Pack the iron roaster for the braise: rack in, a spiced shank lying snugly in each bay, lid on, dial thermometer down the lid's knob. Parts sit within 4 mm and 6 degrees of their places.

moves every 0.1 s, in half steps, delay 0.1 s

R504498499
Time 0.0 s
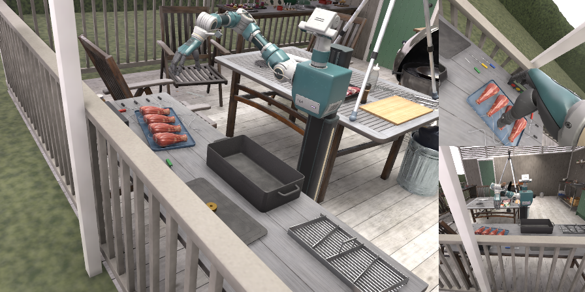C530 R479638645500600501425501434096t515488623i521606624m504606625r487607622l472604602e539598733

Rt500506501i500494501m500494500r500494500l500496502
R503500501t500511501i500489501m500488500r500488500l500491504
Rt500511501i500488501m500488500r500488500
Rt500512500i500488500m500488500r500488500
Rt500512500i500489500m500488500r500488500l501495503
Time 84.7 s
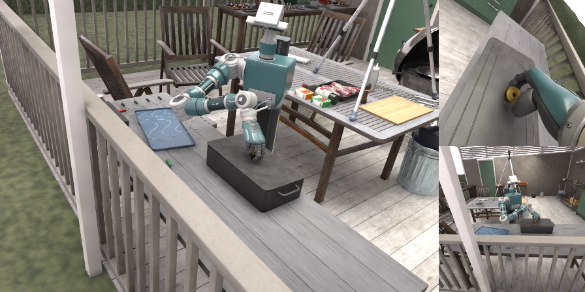C530 R552692568499600502537502407026t516525624i523567625m505565624r490543556l478542551e476673628

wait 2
R502498503t503530489
R503498505
R503502505502500499500
R505508504
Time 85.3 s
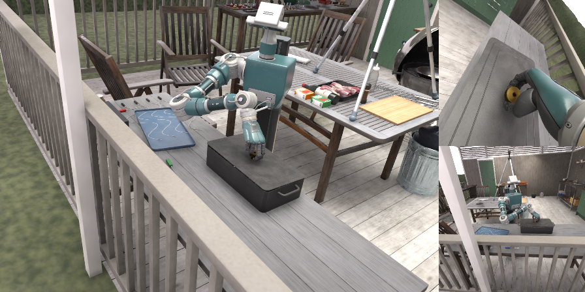C530 R552692568500600502537502407025t516525624i523566625m505565624r490543556l478542551e476673629

R505510504
R502510503t503531488
R500502500
R499502498
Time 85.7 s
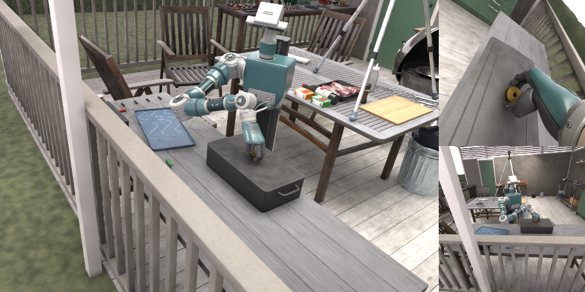C530 R552693569501600502537502407025t515526624i523566625m505565624r490543556l478542551e476674629

hold
R499502498
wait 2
Rt503532488
Rm500487495
R501512502504500502500t502524492i499488497m500490496
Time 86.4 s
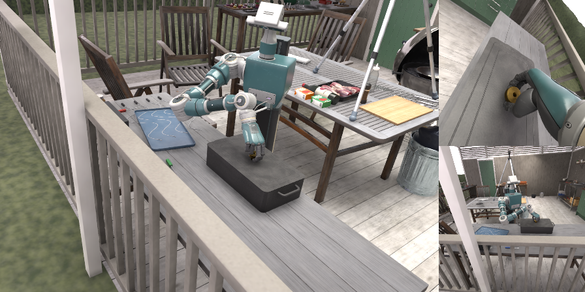C530 R552693568501600502537502407025t516525624i523566624m506564624r490543556l478542551e476674629

Rt501508498i500496499m500497499
R501510502t500499500i500501500m500501500
R501508502t500499500i500502500m500502500
R501506502t500499500i500503501m500503501
Rt500498500i500504501m500503501
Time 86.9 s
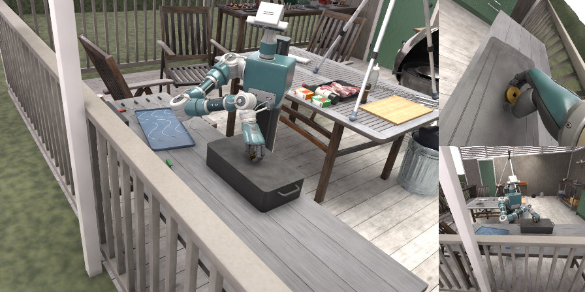C530 R552693568500600503537503407028t516523624i524566624m505565624r490543556l478542551e476674629

R501500502t500495500i500508501m500508501r500499501l500499501
R501480502500500500500t499490500i500517501m500516501r500500503l500500503e497482495
R498454504t499498500i500512501m501511501r500498505l500500503
R476438521498504501500t500496500i500509500m501512500r500499503l500499503
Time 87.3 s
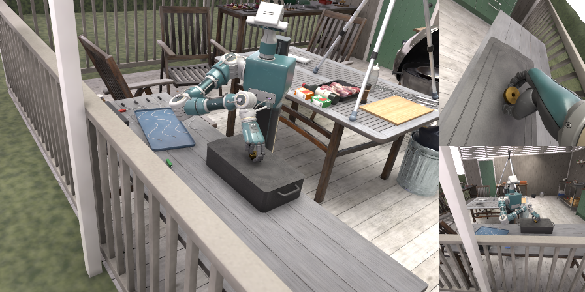C530 R551689568500600503537503407049t515516624i524580625m506578625r490542559l478541554e475671628

R450442543498510501500t500496500i500503500m501505500r500497504l501497504
R425462560500516500500i500501500m500502500r500498504
R412486569500518500500l501499503
R404500572501520502500r500500502
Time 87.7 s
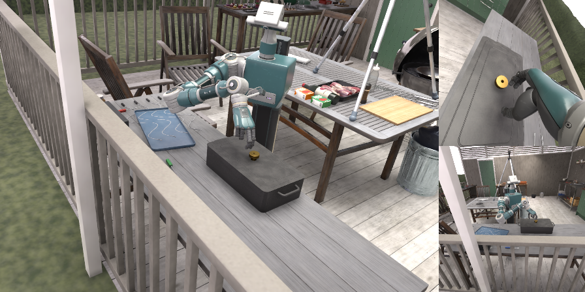C530 R537681580501600502527502404055t515512624i524582625m506582625r490539564l479539558e464668639

R405500574501520502500
R405500574501520502500r500501501l500500501
R405500574501518502500r500501501
R405500574501518502500
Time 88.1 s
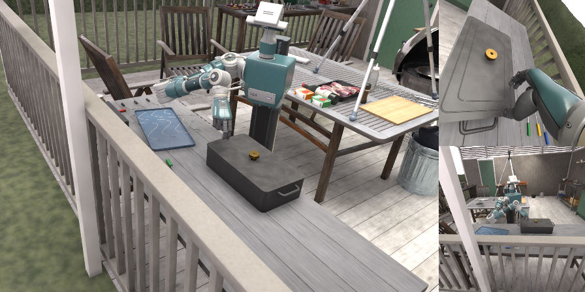C530 R516681595500600502513502401055t515512624i524582625m506582625r490540565l478539559e451667663

R405498574501520502500
R404498572501520502500e469448658
R404500572500518500500
R404498572500520500500
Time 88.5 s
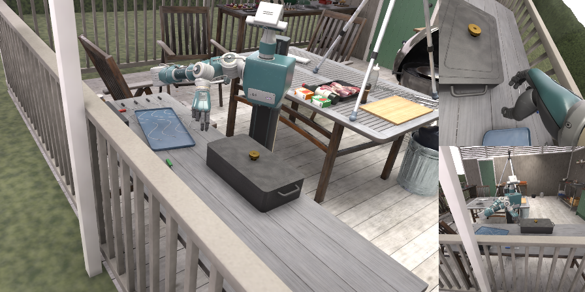C530 R495681611501600502499502400055t515512624i524582625m506582625r490540566l478539559e445657695

R403498575499520503500
R403498575499520503500
R403498575501520502500
R402498573501520502500e578388616
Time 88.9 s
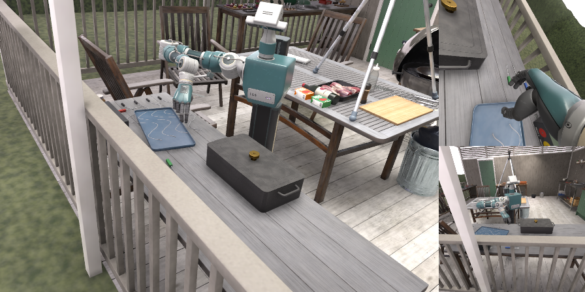C530 R475681627501600502485502401055t515512624i524582625m506582625r490540566l478539559e454632728

R402498573499520503500e580414593
R402498573498520501500e576436577
R403498575498520501500e568452558
R403498575501520502500e556468544
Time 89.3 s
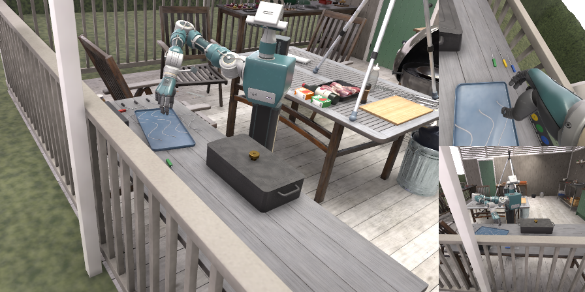C530 R454681642501600501470501404055t515512624i524582625m506582625r490540566l478539559e470617745

R403498575501518502500e545484535
R404500572501518502500
R404500572501520502500
R405500574501520502500
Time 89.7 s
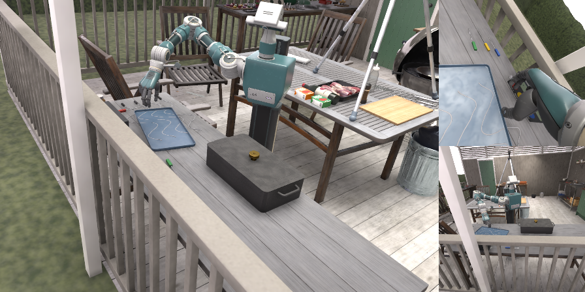C530 R434681658501600501457501410055t515512624i524582625m506582625r490540566l478539559e478615751

R405498574500520500500
R407498573500520500500
R407500573501520502500
R405500571501520502500
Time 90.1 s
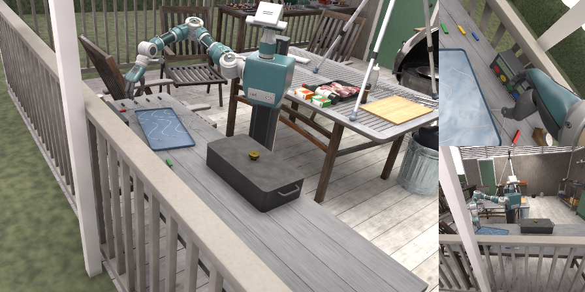C530 R413681673501600501445501417055t515512624i524582625m506582625r490540566l478539559e479617753

R405498571501520502500
R405498571501518502500
R407500573501518502500
R407500573500520500500
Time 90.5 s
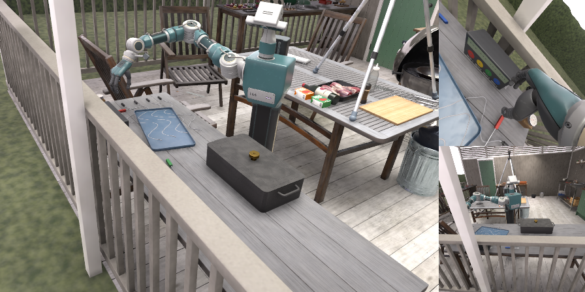C530 R392681689501600501434501425055t515512624i524582625m506582625r490540566l478539559e475622751

R405498571501520502500
R405500571501520502500
R407502570501520502500
R413512568501520502500
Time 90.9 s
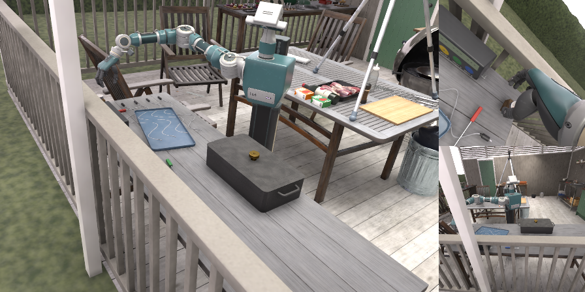C530 R372682705501600500423501436055t515512624i524582625m506582625r490540566l478539559e467628745

R422522560501516502500
R447532540503512501500
R475534520
R493520507501502502500
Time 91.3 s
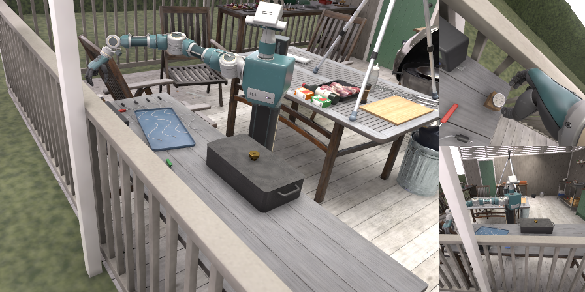C530 R359688714502600501418502443055t515512624i524582625m506582625r490540566l478539559e459634736

R501506502
hold
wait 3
R505498497
hold
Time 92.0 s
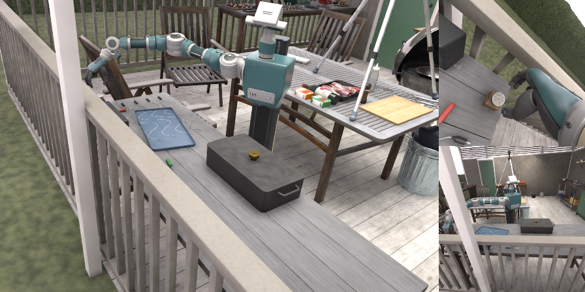C530 R359689714501600501418502443055t515512624i524582625m506582625r490540566l478539559e459634736

R503498498
hold
hold
R505520497
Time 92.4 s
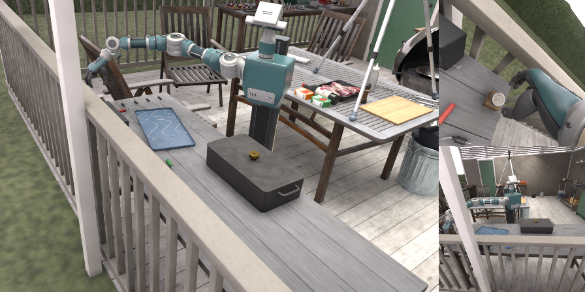C530 R359689714501600501418502443055t515512624i524582625m506582625r490540566l478539559e459634736

R506542494498502501500
R504558495499502503500
R503560498499500503500
R503550498
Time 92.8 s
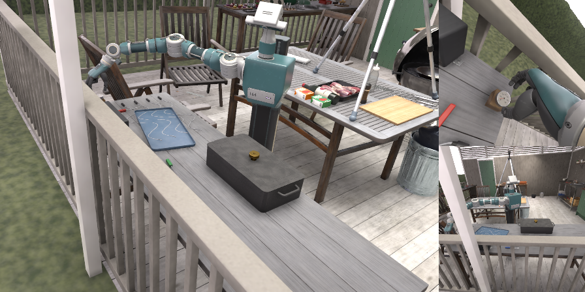C530 R359700713500600500418500443055t515512624i524582625m506582625r490540566l478539559e458636736

R503536501
R504518499
R504504499
hold
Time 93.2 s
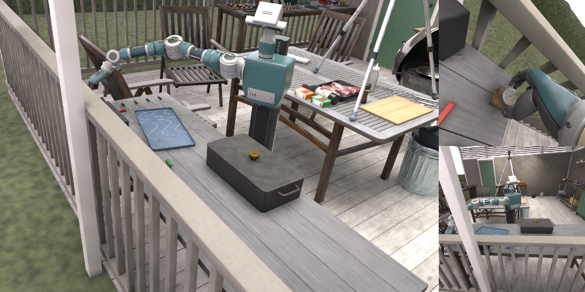C530 R359705713500600500418500443055t515512624i524582625m506582625r490540566l478539559e457638735

Rt500503500i500497500m500498500
Rt500509500i500492500m500492500
Rt500512500i500488500m500489500
Rt500501500i500499500m500500501
Rt500505500i500499500m500499500r500500499l501501499
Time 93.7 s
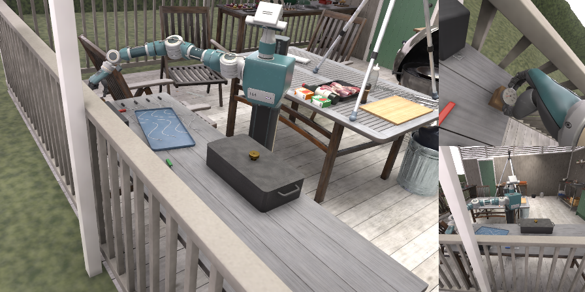C530 R359705713500600500418500443040t515519624i524574625m506574625r490540566l478539559e457638735

Rt501510498i499497499m500497498r500500497l501501498
Rt501515497i499493499m500493498l501500497
Rr500500497l501500497
Ri500492499m500493499r500500497
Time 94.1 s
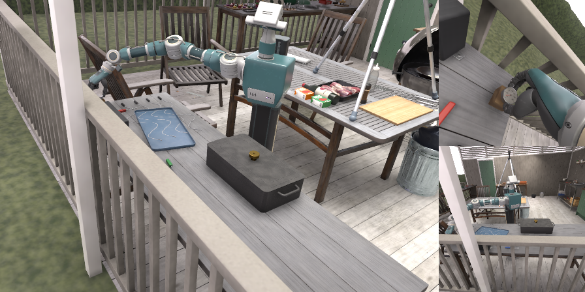C530 R359705713500600500418500443038t515522624i523575625m506575625r490540563l479539557e457638735

Rr500500497l500500498
Rr500500497l500500498
Rl500500498
Rt501513498r500501497l500501498
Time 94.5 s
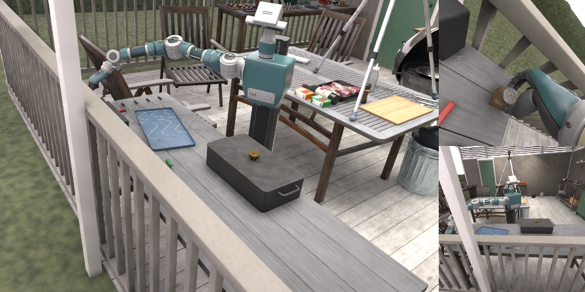C530 R359705713500600500418500443037t515521624i524574625m506574625r490540559l479540554e457638735

Re495514496
hold
Rr500501499l500501499e497520499
Re497522499
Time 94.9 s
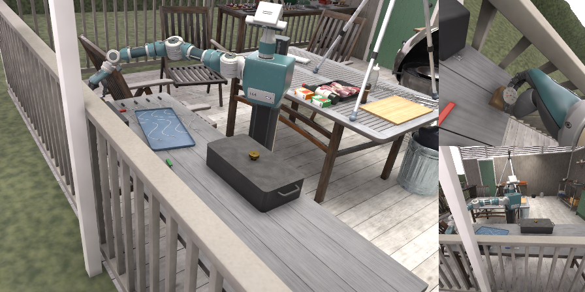C530 R359705713500600500418500443037t515521624i524574625m506574625r490541557l478541552e458640735

hold
Rr499501499l500501499
hold
hold
R504472499
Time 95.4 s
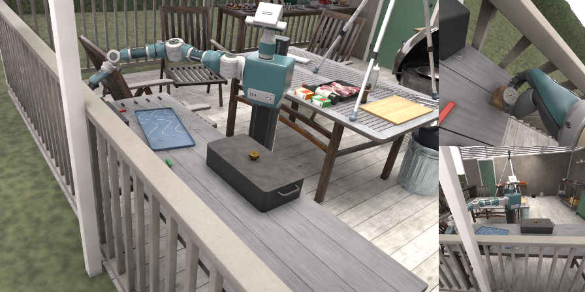C530 R359705713500600500418500443037t515521624i524574625m506574625r490542556l478542551e458641736

R504444499
R506412498
R507392496
R508382497499500498500e492512491
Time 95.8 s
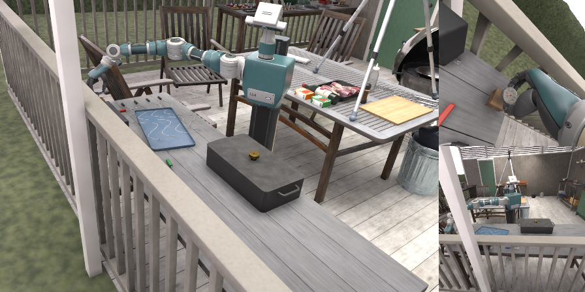C530 R359692713500600500418500443037t515521624i524574625m506574625r490542556l478542551e460638738

R512382492
R529390475
R553406460
R577434446
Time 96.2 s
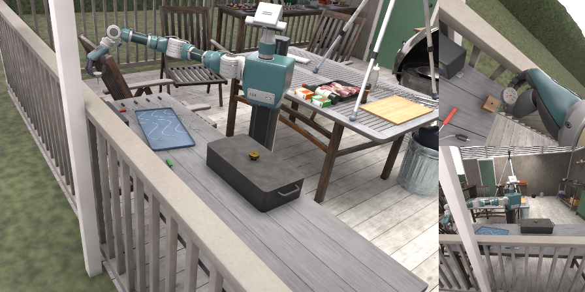C530 R363668710500600500418500443037t515521624i524574625m506574625r490542556l478542551e461639740

R591466434
R598488427
R598496424
R600500423
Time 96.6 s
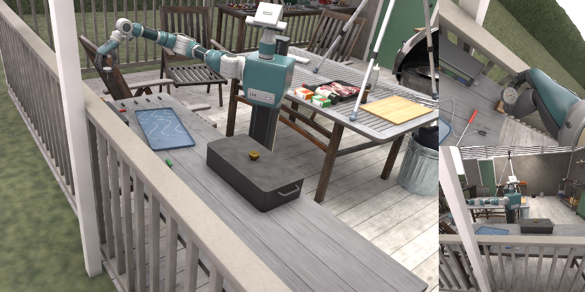C530 R382661697499600501418500443037t515521624i524574625m506574625r490542556l478542551e470638750

R601502425
R601502425
R600500423499500498500
R598500424
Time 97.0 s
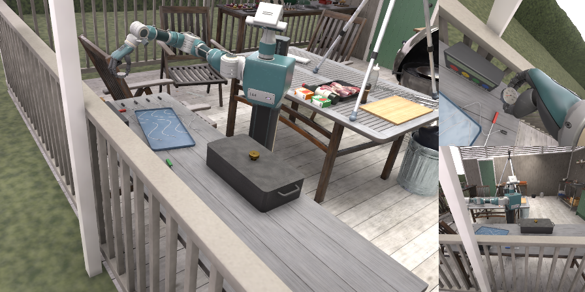C530 R403662681499600500418500443037t515521624i524574625m506574625r490542556l478542551e475636754

R598500424
R598500424
R600500423
R600500423t502513497i498493499m500495499r500501500
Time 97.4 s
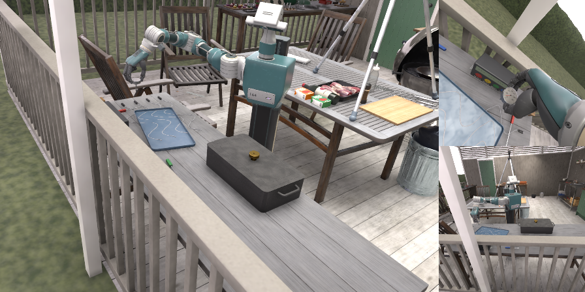C530 R423662665499600500417500444037t515521624i524574625m506574625r490542556l478542551e474634752

R601500425e441550448
R601500425e431558433
R602496419
R603500421
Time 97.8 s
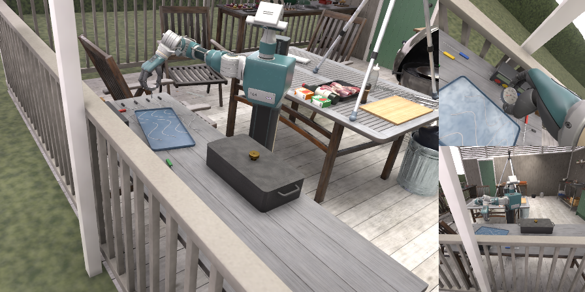C530 R444662650499600500417499444038t515522624i523574625m506574625r490543556l478542551e461640739

R603500424
R602500426501500497500
R601500425
R603498424e457484346
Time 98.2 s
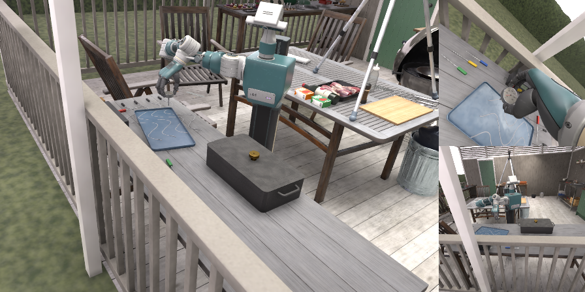C530 R464662634499600500417500444038t516522624i523574625m506574625r490543556l478542551e447639713

R604498425e474474339
R605498427e493456343
R605500427e511436355
R603498428e530414369
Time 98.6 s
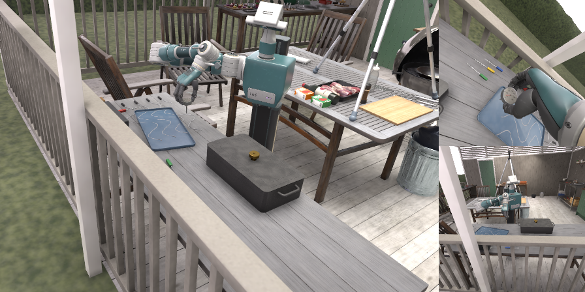C530 R485662618499600500417500444038t516522624i523574625m506574625r490543556l478542551e445630678

R603498428e548402381
R603498428e566394393
R603498428e582390406
R603498428e588412409
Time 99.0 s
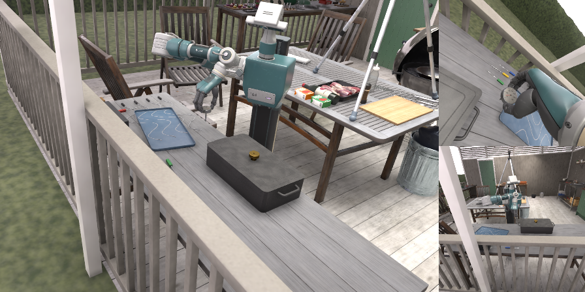C530 R506662602499600500417500444038t516522624i523574625m506574625r490543556l478542551e458607654

R602498429e588450405
R602500429e586480406
R602500429t500513498i500492499e588492412
R603500431e599478429
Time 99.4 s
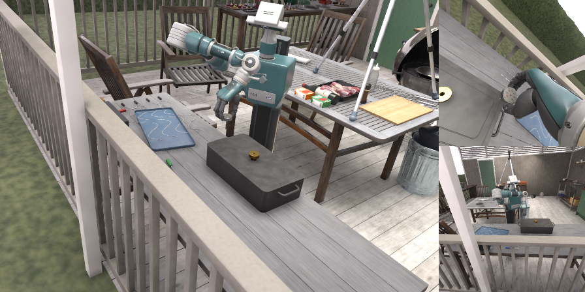C530 R527662586499600501417500444038t516522624i523574625m506574625r490543556l478542551e478600634

R601502432e604476440
R596512435e598496441
R585524440e583518444
R557532459e554524459
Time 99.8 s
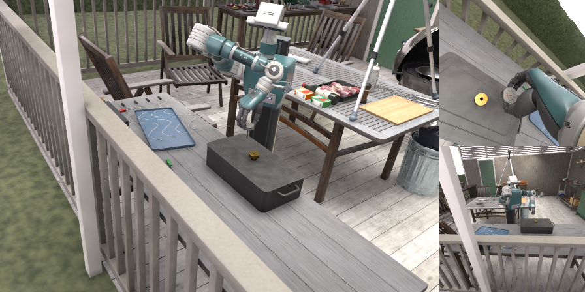C530 R547663572499600500417500444037t514522624i524574625m506574625r490543556l478542551e499598621

R528532481e526520478
R508524497
R503512501
hold
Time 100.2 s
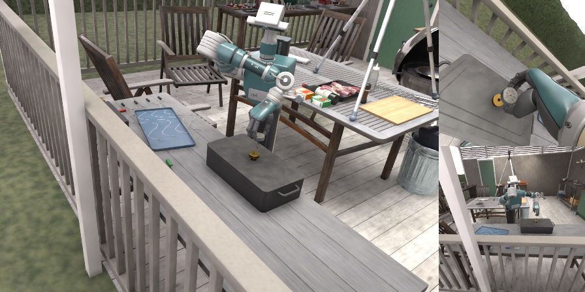C530 R552669567499600500417500444037t514522624i524574625m506574625r490543556l478542551e503601618

hold
hold
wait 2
R501500504
Rt502513497
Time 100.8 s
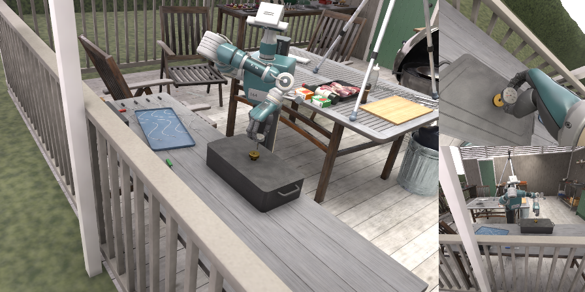C530 R552670567500600500417500444037t514522624i524574625m506574625r490543556l478542551e502601618

R501500504
hold
hold
R493502504500506500500
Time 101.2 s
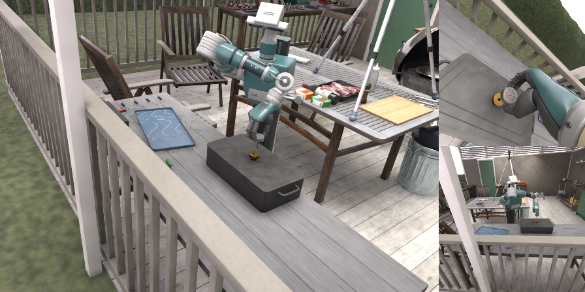C530 R552670568500600500417500444037t515522624i524574625m506574625r490543556l478542551e502601618

R486506505500512500500
R489512505
R495518503500504500500
R501520502
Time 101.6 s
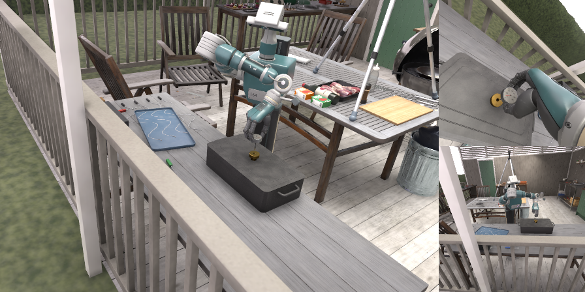C530 R550672568500600500414500449037t515522624i524574625m506574625r490543556l478542551e501602617

R503520501
R503524501
R501530502
R501532502
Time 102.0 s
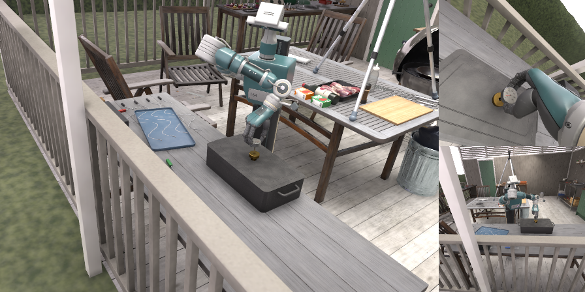C530 R550678568500600500414500449037t515522624i524574625m506574625r490543556l478542551e501605616

R502532503
R502528503
R501524502
R501516502e496518493
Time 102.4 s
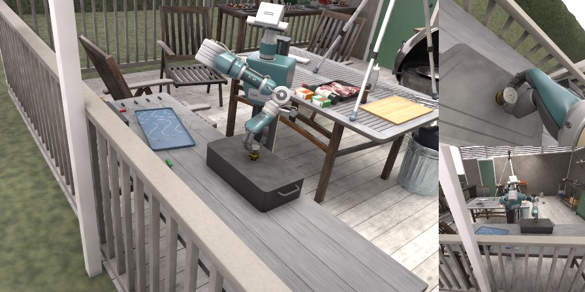C530 R550684568500600500414500449037t515522624i524574625m506574625r490543556l478542551e502608614

R501508502
hold
hold
Rt501507499i499496499m500497499
Rt499500500i500499500m500499500
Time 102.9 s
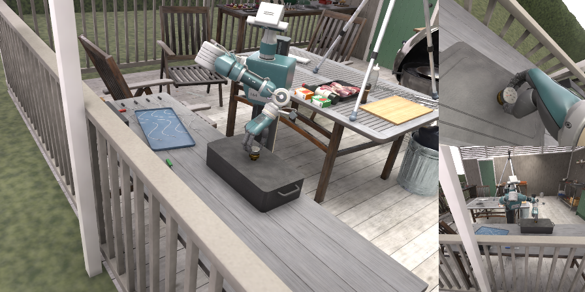C530 R550685568500600500414500449037t515521624i524574625m506574625r490543556l478542551e501610614

Rt500499500i500501500m500501500
Rt500499500i500502500m500502500
Rt500499500i500503500m500503500
Rt500498500i500503500m500503500
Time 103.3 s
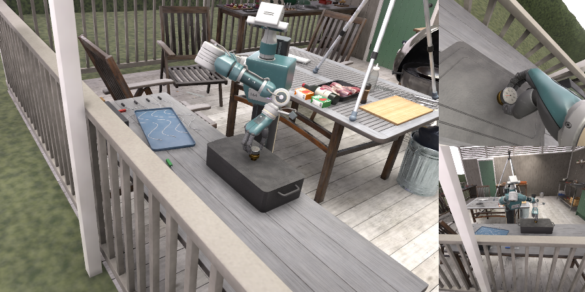C530 R550685568500600500414500449042t515519624i524575625m507575625r490543556l478542551e501610613

Rt500493500i500505500m500505500r500498503l500498503
Rt500494500r500499503l500499503
Rt500496500r500498506l501498505
Rr500500504l501500503
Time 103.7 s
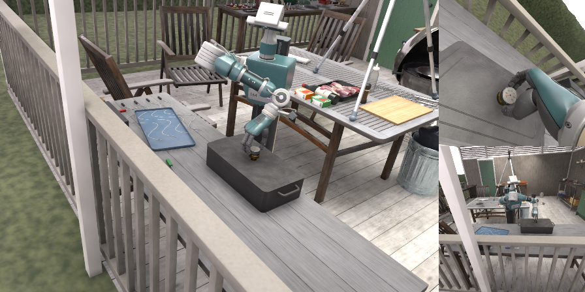C530 R550685568500600500414500449052t515513624i524580625m507580625r490542559l478541553e501610613

R501486502r500500502l500500503
R501464502r500500502l500500502
R505436504r500500502
R513412508r500500502l501500501
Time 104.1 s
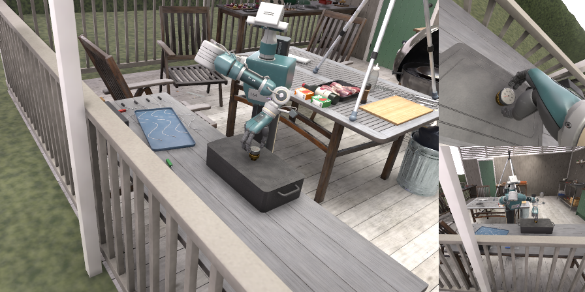C530 R550680568500600500414500449053t515513624i524581625m507581625r490541563l478540557e501607615

R529408519502500499500t500495500i500505500m500506500r500500502l501500501
R552420530t500492500i500508500m500509500
R560444535r500499501l500499501
R552468530r500499501
